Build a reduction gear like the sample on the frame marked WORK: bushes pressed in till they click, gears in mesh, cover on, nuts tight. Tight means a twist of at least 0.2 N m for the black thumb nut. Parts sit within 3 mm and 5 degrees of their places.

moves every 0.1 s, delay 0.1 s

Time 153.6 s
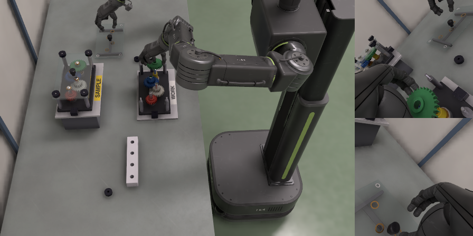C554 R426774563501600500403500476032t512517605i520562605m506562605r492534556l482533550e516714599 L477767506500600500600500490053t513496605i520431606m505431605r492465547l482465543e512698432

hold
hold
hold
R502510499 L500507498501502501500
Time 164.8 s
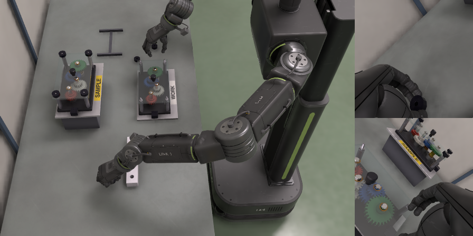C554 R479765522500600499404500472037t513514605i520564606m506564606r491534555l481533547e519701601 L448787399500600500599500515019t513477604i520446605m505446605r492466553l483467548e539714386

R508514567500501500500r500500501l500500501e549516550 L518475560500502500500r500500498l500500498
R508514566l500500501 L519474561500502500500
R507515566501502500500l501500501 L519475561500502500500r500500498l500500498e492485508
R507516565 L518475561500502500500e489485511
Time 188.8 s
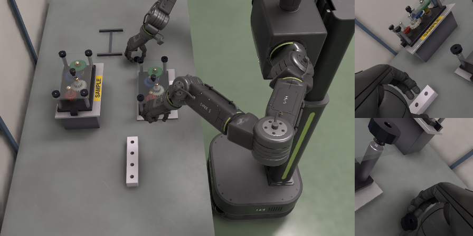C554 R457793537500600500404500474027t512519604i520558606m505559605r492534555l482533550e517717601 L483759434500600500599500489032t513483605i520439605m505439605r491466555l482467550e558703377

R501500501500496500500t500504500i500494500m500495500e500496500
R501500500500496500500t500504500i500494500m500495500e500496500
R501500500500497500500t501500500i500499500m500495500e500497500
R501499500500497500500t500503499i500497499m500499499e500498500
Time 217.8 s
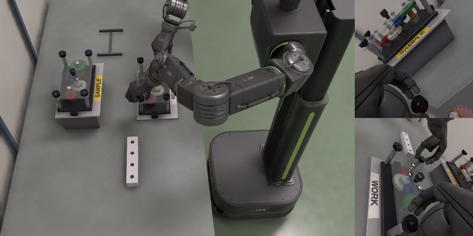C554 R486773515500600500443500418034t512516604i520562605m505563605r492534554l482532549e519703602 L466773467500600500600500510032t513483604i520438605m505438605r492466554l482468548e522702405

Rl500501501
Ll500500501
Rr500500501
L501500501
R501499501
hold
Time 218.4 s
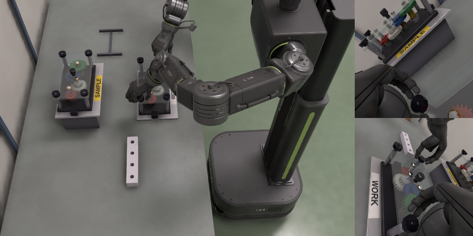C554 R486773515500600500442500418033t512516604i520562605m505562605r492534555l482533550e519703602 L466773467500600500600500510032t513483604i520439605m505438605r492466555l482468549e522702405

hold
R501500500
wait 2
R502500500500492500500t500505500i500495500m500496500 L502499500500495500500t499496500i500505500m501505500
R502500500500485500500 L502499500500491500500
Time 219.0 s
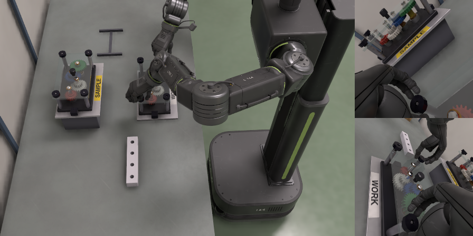C554 R486773515500600500442500418033t512516604i520562605m505562605r492534556l482533550e519703602 L466773467500600500600500510032t513483604i520439605m505438605r492466555l482468549e522702405

R501499501500486500500i500495500m500496500e500492498 L502499500500491500500t500496500i500505500
Rt500504500i500495500m500496500 Lt500496500i500505500m500505500
R500499500t500504500i500495500m500496500 Li500505500m500505500
Rt500504500i500495500m500496500 Lt500499500i500503500m500505500
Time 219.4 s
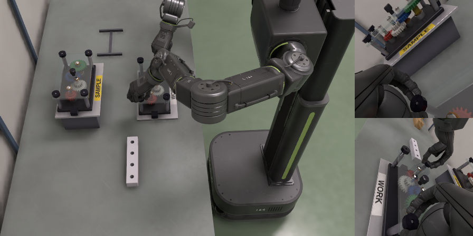C554 R486773515500600500454500411023t512521604i520556605m505557605r492534556l482533550e520701602 L467773467500600500598500518023t513479604i520444605m506444605r492466555l482468549e521703407

Rt501507498i499497499m500498499 Lt500494499i499504499m500503499
R502500500500501500500t502522492i498490496m500491496r500500498l500500498 L502500500500502500500t502479493i498511496m499509495r500500498l501499499
R502500500500506500500t504535483i497483493m499485493 L502500500500506500500t504466485i497518493m499516492l501499498
R502499499500512500500t505537481i497481492m499483492r500500497l501500498 L501500500500512500500t505463481i497520492m499518491r500500497
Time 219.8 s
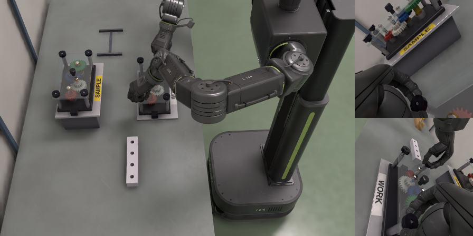C554 R486773515501600500454500411019t513523604i520554605m505556605r492534555l482533550e520701602 L466773467500600500598500518019t513478604i520446605m506446605r492466555l482467549e521703407

R502499499500519500500t505537481i497480492m499482492l501501498 L501499499500519500500t505463481i497521491m499518491l500500498e507499490
R501499498500523500500r500500498 L501499499500523500500t504466484i498520492m498517492r500500498l500500498
R500499498500523501500r500500498l500500498 L501499499500523500500t502465483r500500498
R500499499500521501500t509537480m500482491r500500498l500500498 L501499500500521501500t501463481i498522491m499517492r500500498l500500498
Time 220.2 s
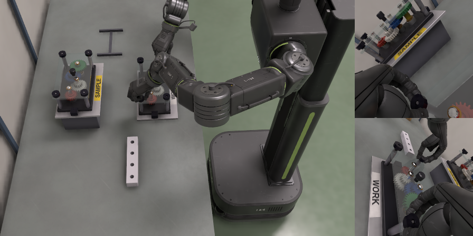C554 R487773515501600500437501423017t509524604i519552605m504555605r492534552l483534547e519704602 L467773467500600500600500497016t516476604i521446605m504448604r492466552l482467546e524702403

R500499499500518501500 L500499500501518501500i495521491r499500498
R500499500500515500500t512537480r500500498l500500498 L500499499501515500500i492518492m500517491r499500498l500499498
R500499500500512500500 L501499501501513500500
R500499500500510500500 L501499501500511500500t497464481r500499498
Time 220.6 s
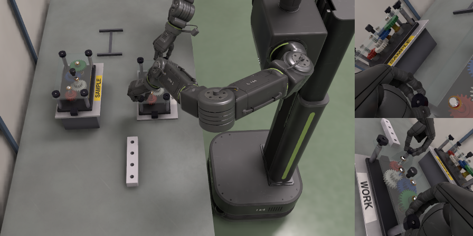C554 R487773515500600500424500436016t506524604i520551605m506555605r492534550l482534545e518705601 L466773467500600500598500479015t519476604i525448605m506448605r491466550l482467545e526703401

R500499500500509500500t514537480m498481491r500501498l500501499 L500499498500509500500i496521491l500499499e502497499
R500499500500508500500e497498496 L499499497500507500500
R500499500500507500500t515537480 L499499497500506500500t497466482i499523490m504518490r500499499l500499499
R500499500500506500500 L499499498500505500500t495466481i502525489m504516491r500499499
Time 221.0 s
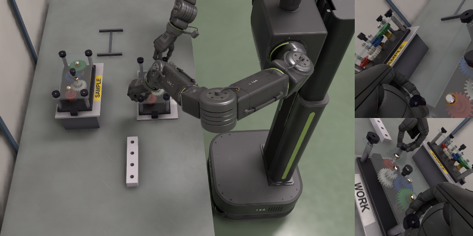C554 R487773515500600499417500445016t507525604i520551605m503555604r492535548l482534543e517706599 L467773467500600500594500467015t518475604i514444605m501450604r492465548l482465543e527702400

R500499500500506500500 L500499499500505500500
R501499500501506500500 L500499499500505500500t493465481
L500499498500504500500t492465481i498523490
hold
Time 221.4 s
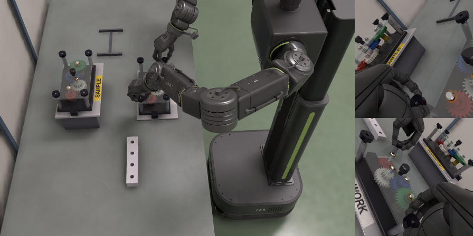C554 R487773515500600499414500450016t509524604i520552605m502554604r492535548l482534543e516706599 L467773467500600501592500462013t518474604i520446605m500451604r492464547l482465543e527702399

hold
R500499500500501500500t514538479i497481491r500501499l500501499 Lt491465481i497522491m504516491
hold
hold
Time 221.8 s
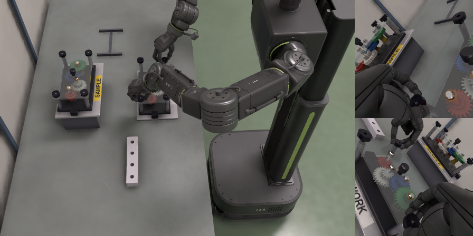C554 R487773515500600500413500451016t509525604i520552605m502554604r492535548l482535543e516706598 L467773467500600501592500460014t518475604i519446605m500450604r492464547l482465543e527702399

R501499499 Lt491465481m500518491
Rt509530486i495485494m502488494 Lt494470487i500517494m499513494
R501499497500501500500t502510497i497494498m501497499 L500500495t498490497i501504499m498505498
R501499497500502500500t499499500i499499500m500501500 L500500494500501500500t502500500i500497500m498500500
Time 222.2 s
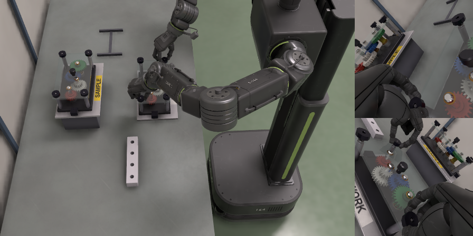C554 R486773516501600499413500452015t512526604i523553605m502553604r492535547l482535542e516706598 L467773468500600500591500460016t515476604i517449605m509446605r492464547l482465543e527702399

R501499497500503500500t499498500i500500499m500502500 L500500495499502500500t502501500i499497500m499500500
Rt500498500i500501500m500502500 L500500496499503500500t501501500i499497500m499500500
R502499498500502500500t501498500i500502500m500502500 Lt499502500i499498500m499499500
Rt502495500i500506500m500506500r500499501l500500501 Lt498505499i499495499m499496499r500501501l500501501
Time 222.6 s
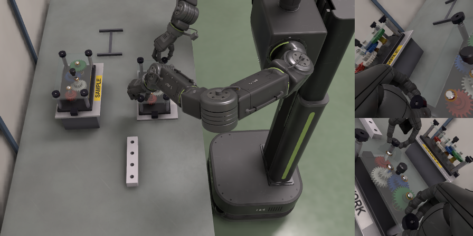C554 R486773515501600499411500454021t509521604i522554605m502556605r492535547l482535542e516706598 L466773467500600500591500458022t519478604i518444606m507443606r492464547l482465543e527702399

Rt503494500i499507500m501508500r500498503l500499503 Lt496507499i501492499m499495499r500501504l500500502
R501500500i498506500m502506500r500499505l501497504 Lt496505500r500501503l500501503
Rt502499500m502502500l500499504 Lt496502501i501498501r500501506l501503504
Rm502499500r500500502l500500502 Lt498499501i502502501l501502504
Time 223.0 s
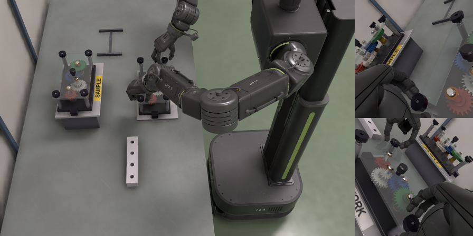C554 R486773515501600499411500454034t512515604i521561605m503563605r492534551l482533546e516706598 L466773467500600500590500457034t515484604i518436605m506439605r492465550l481465545e528701399

Rr500500502l500500501 Lr500501504l500500503
R501499500500497500500l500500501 L501499500500497500500t499499500r500500502l500500502
R501499500500484500500r500500502 L501499500500483500500
R501499500500471500500r500500502l500500501 L501500500500467500500
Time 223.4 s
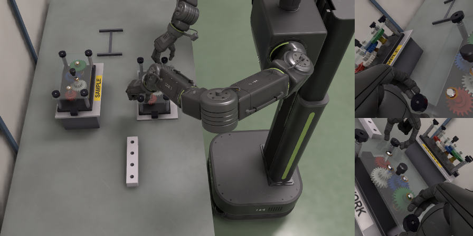C554 R486773515501600499411500454033t513516604i520562605m505562605r492534553l482533547e516706598 L466773467500600500590500457032t513483605i520438606m506438605r492466555l482467549e527701399

R501499501500473501500r500500502l501499503 L501500501500455501500l500500501e485503519
Re505494504 L501499501500452501500
Rl500500501 L501499501500465501500
L501499500500480501500
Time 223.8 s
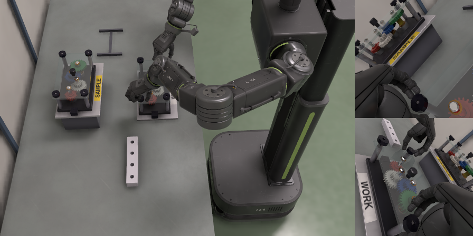C554 R486773515500600500427500432033t513517604i520562605m505562605r492534555l482533550e518704601 L466773467501600500600499504032t512483605i520439606m505438605r492466555l482467550e523702405

hold
hold
Rl501500501
hold
